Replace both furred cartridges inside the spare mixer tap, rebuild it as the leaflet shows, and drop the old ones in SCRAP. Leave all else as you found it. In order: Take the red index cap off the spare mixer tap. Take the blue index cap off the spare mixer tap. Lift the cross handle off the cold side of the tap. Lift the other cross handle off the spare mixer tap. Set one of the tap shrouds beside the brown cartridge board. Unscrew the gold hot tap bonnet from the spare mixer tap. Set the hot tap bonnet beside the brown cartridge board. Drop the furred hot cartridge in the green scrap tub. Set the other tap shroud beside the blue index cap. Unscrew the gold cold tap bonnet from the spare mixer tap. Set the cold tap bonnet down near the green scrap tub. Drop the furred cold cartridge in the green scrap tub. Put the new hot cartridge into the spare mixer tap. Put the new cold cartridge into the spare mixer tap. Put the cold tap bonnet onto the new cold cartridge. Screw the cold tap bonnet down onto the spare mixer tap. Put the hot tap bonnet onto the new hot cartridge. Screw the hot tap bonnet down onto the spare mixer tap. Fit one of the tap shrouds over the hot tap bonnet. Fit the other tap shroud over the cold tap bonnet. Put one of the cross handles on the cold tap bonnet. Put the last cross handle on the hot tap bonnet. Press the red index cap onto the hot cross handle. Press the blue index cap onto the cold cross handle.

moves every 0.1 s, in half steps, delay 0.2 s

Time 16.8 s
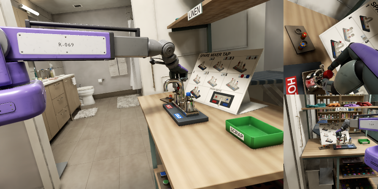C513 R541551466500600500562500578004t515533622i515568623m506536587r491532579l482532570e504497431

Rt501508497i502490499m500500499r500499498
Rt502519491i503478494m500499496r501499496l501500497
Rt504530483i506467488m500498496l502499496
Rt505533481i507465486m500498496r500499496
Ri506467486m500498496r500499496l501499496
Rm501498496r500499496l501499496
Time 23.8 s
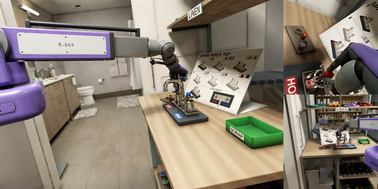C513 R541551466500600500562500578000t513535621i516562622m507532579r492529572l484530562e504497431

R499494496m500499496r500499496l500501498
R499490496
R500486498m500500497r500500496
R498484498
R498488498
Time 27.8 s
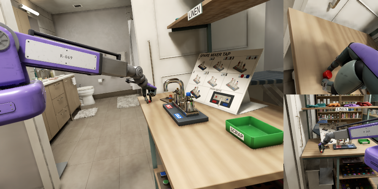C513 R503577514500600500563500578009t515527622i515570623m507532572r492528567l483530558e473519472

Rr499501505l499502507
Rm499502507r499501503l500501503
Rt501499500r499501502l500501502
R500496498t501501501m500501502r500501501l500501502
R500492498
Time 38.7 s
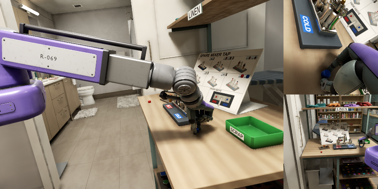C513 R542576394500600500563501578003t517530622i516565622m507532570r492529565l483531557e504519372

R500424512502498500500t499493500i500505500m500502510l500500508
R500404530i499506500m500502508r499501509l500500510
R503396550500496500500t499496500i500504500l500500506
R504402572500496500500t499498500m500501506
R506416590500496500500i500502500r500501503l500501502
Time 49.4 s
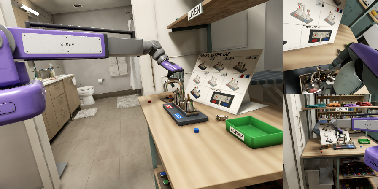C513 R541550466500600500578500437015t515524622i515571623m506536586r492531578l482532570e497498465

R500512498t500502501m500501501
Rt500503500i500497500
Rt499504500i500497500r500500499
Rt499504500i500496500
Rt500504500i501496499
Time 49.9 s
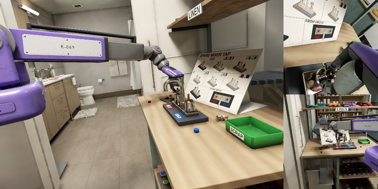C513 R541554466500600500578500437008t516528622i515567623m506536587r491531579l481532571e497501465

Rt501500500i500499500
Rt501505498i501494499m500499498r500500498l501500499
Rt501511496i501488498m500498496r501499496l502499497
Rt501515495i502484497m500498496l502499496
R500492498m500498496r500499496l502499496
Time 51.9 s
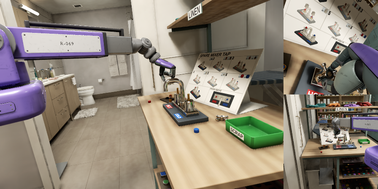C513 R532544475500600499600500491001t515532622i516563622m507533570r492528565l483531557e484492458

R460542534500460500500
R460544534500460500500
R462546533502460502500
R464546531502460502500
R466546529502460500500
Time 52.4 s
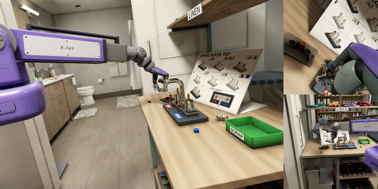C513 R522555484501600499597500525001t515532622i516563622m507533570r492529564l483531557e477501457

R467546527502460500500
R473546524502460500500
R476544519500460502500
R482540515500460502500
R487534510500462502500
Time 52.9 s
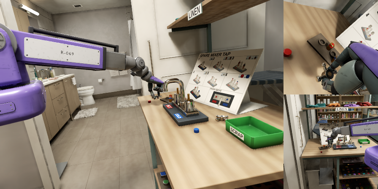C513 R514566491501600500583499555001t515532622i516563622m507533570r492529564l483531557e475510456

R493528505502468500500
R496524501502478500500
R498518498t501508498i501492499r500500499
R500508498500496500500t499500500i500499500r500500501l501500500
Rt500499500i500501500r499500500l499500500
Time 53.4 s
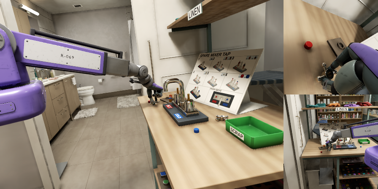C513 R511576494501600500563500577001t515532622i516563622m507533570r492529564l483531557e478519454

Rr500500499l499500500
Rt501500500i500501500r500500499l500500501
Rt500499500i500501500l501500500
Rt500495500i500505500m500500501r500500501l501500501
Rt500492500i500508500m500500503r499501505l500500506
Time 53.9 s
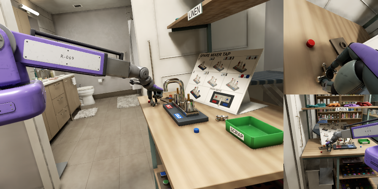C513 R511576494501600500563500578004t515530622i515565623m507533570r492529564l482531557e478519454

Rt500494500m500500508r499500506l500499507
Ri500503500m499502512l500501507
Rm499502507r500500506l500501504
Rm499502505r500500505
R500496498m500501503l500501502
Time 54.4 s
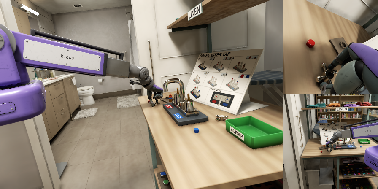C513 R511576494501600500563500578015t515523622i515573623m507534580r492529571l482531563e478519454

R500492498m500501503r499502504l500501506
R500482498m500501503
R500472498m500501503
R500472498
hold
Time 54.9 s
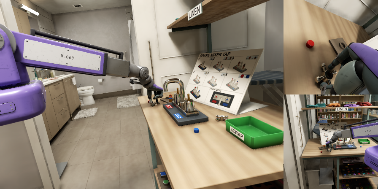C513 R511575494501600500563500578016t515523622i515572623m506536584r491531577l482532569e478518454

R500494498
hold
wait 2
Rt500496501i500505500m500502504
Rt500486502i502516500m498515522
Rt500475501i505525498m498536534
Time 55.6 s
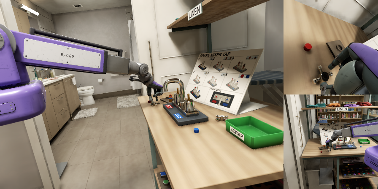C513 R511572494501600500563500578018t515522622i515573623m506536587r491531578l482532570e478515454

Rt500473499i505525496m500555530
Rt500480498i506516496m501553515
Rm502536503
hold
hold
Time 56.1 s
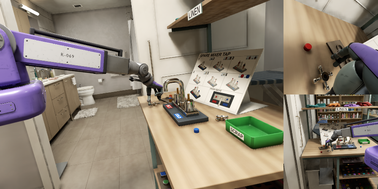C513 R511572494501600500563500578093t515491622i523603619m506599623r491531578l482532570e478515454

R507482491500510500500t500502500i501498501m500497500
R518464481500522500500t500506500i500495502m500493500
R536446465500532500500t500509500i500492502m500490500
R552436449500534500500t500510500i500491503m500489500
R566434437500534500500t500510500i500490502m500489500
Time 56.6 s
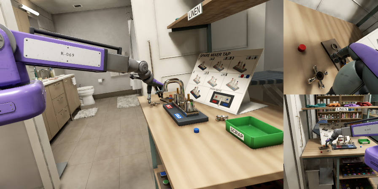C513 R514566491500600500572500570087t515496622i524598621m506598623r491531578l482532570e478510453

R571436432500532500500t500511500i500492502m500494500
R575440429500532500500t500509500i500492501m500495500
R575442429500532500500t500502500m500496500
R571450432500534500500t500500499
R564458439500536498500t500500499
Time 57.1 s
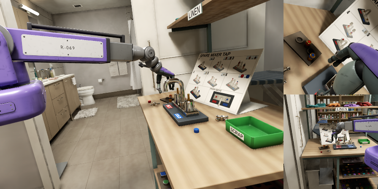C513 R531551475500600500588500547062t515509622i524585623m506586623r491531578l482532570e488498445

R544476456498534498500t500502500
R525490474498526498500m500498500
R511498490500516500500t500506500i500497500m500495499r500499497l501500498
R503498495500506500500t500501500i500500499m501500500r501500500l500501501
Ri500501500
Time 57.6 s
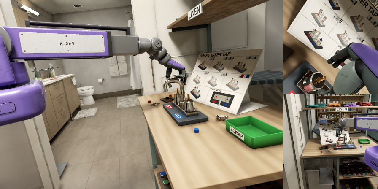C513 R541546466500600500597500525057t515511622i524584623m506583623r491531578l482532570e494493442

R498498498m500503500r500500501
hold
hold
R498522498l501500500
R498546498
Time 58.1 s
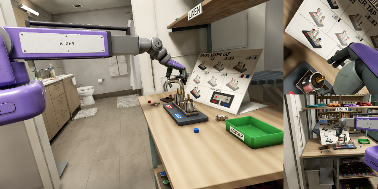C513 R541546466500600500597500524059t515511622i524585623m506585623r491531578l481533571e494493442

R498560500
R500556500t500501500i500501500m500499500
R500548500t500505500i500497500m500495500
R500536498i500497500
R500520498m500495500
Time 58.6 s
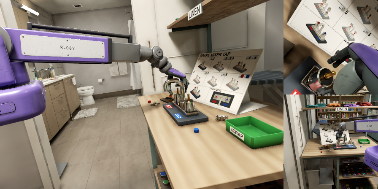C513 R541558466500600500597500524057t515512622i524585623m506583623r491531579l482533570e494504443

Ri500498500m500495500
hold
Rt500501500i500498500m500496500
Rt500502500m500496500
Ri500498500m500496500
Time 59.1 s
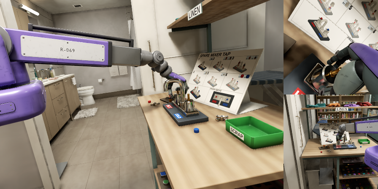C513 R541561466500600500597500524047t515516622i524581623m506576623r491531579l482533570e494506443

Rt500503500m500496500
Rm500496500
Rt500498500i500498500m500501500
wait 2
Ri500497500
Ri500494500
Ri500492500
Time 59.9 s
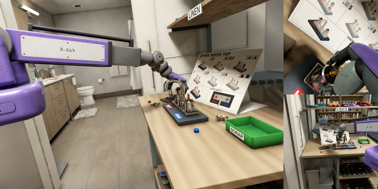C513 R541561466500600500597500524045t515516622i523577623m506574623r491531579l482533570e494506443

Ri500492500
Rt500502500i500496500
Rt500510499i499494499m500496499r500500498l501499499
Rt501517497i499490498m500492498r500499496l501499496
Rt501514497i499491498m500494498l502499496
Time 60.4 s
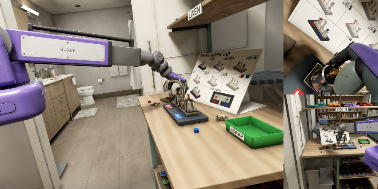C513 R541561466500600500597500524040t515517622i524571624m506573623r491531578l482532570e494506443

Rt501511497m500496499r500499496l502499496
R498490498t501513497i499491498m500495499r500499496l502500496
R498476498r500499496l501499496
R498456498r500499496l501499496
R500434498r500499496l500499496
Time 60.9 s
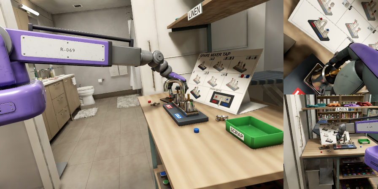C513 R541560466500600500597500524038t515519622i524571623m506572622r492530573l484531563e494505443

R498418500500498500500
R496414503500494500500t502512498r500499496l500500498
R489420524500486500500t502513498i498491499m500493498r500499496l500501498
R478450560500474500500t501510497i499493499m500494498r500500496
R466480591500470500500t499494502i501507501m500503501r500503510l499502512
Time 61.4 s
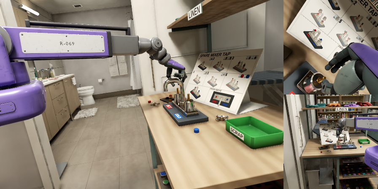C513 R540542468500600500596500528019t516530620i523562621m506567621r492528568l483530558e494490443

R466504589500474500500t498495503i501505501m500501502
R479506553t498497503i501503501m500500502l499502511
Ri500499501
R500498498t500505500i500498500m500496500
R500498498500500500500t500505500i500496500m500496500
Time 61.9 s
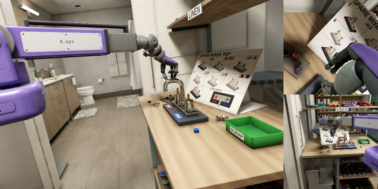C513 R535541484500600499590500544020t515530622i524565623m506565622r492531578l482532570e491489453

R500498498t500505500i500495499m500496500
Rt500504500m500496500
Rt500504500m500496500
Rt500503500m500496500
Rt500504500m500496500
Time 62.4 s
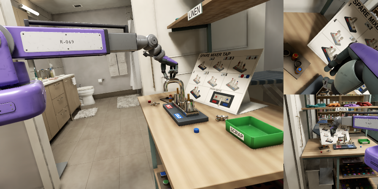C513 R535541484500600499590500544008t515536622i524559622m506559622r492531578l482533570e491489453

Rt500504500m500496500
Rt500504500m500496500
Rt500504500m500496500
R501498494500502500500i500503500
R507502477502508500500t500493502i501509502m501508502
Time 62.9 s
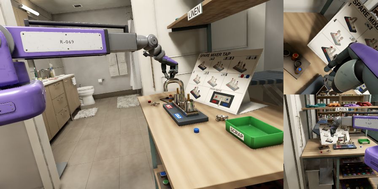C513 R535541484500600499590500544000t515542622i524559622m506553623r492531578l482533570e491489453

R514508456502516500500t500478502i501518502m501523502
R523514432502520500500t500470500i500521501m500529500
R528518422500522500500t500475498i499516499m500523498
R525520430500520500500t500486498
R516518451500516500500m500505499
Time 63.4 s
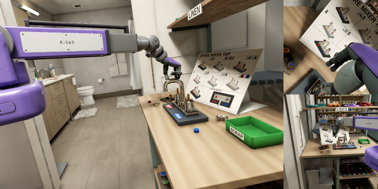C513 R539543472500600500595500532049t516516623i524581624m507580624r492531578l482533570e493491446

R507510475500510500500i500501500
hold
hold
hold
R500522498
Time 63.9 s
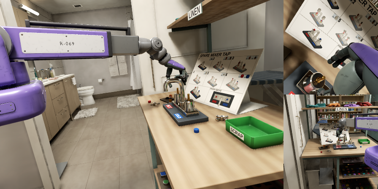C513 R541546466500600500597500525059t515511622i523584623m507585623r492531578l482533570e494493442

R502544498
R502560498
R500556498t500502500i500499500m500498500
R500548498t500505500i500496500m500495500
R500536498
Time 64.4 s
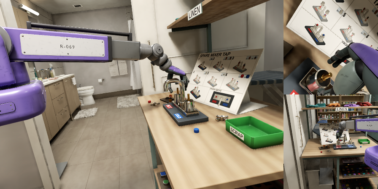C513 R542556466500600500597500525058t515511622i523584623m507584623r492531578l482533570e494502442

R500518498i500496500m500495500
Ri500496500m500495500
Rt500501500i500496500m500495500
Rt500502500i500496500m500495500
Rt500503500i500495500m500495500
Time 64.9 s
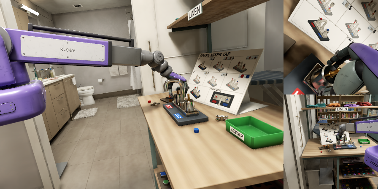C513 R542561466500600500597500525047t515516622i523579623m507577623r492531578l482533570e494506442

Ri500494500m500495500
Rt499503500i500494500m500495500
Rt499499500i500494500m500501500
Rt500505499i500498499m500498499
Rt501513497i500495499m499494498r500499497l501499498
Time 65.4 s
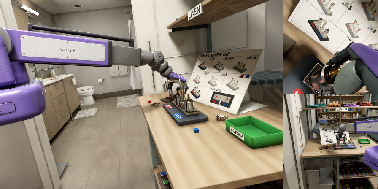C513 R542561466500600500597500525040t515517622i524572623m507572623r492531578l482533570e494506442

Rt501517497i499493499m499492498r500499496l501499496
Rt501515497r500499496l502499496
Ri499491499r500499496l502499496
R500492498m500492498r500499496l501499496
R500480498r500499496l501499496
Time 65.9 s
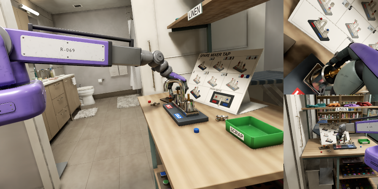C513 R541561466500600500597500525037t515519622i524571623m506571623r492530574l483531566e494506442

R500458498r500499496l501499496
R500434498t501515497m500493498r500499496l501500496
R498418500500498498500t501516497r500499496
R496414503500494500500t502518495i499490498m500491497r500499496
R489426526500486500500t502520495i498489498r500500496l500501498
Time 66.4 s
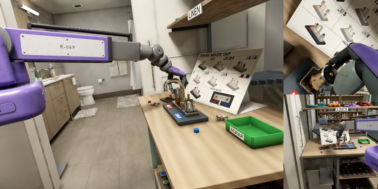C513 R542550466500600500597500525037t515519622i524571623m506571623r492529569l484530559e494497442

R478448560500474500500t502521495m500490497
R466478591500470500500r500500497
R460504606500472500500r500500497
R458524611500476500500
R458534609502478500500
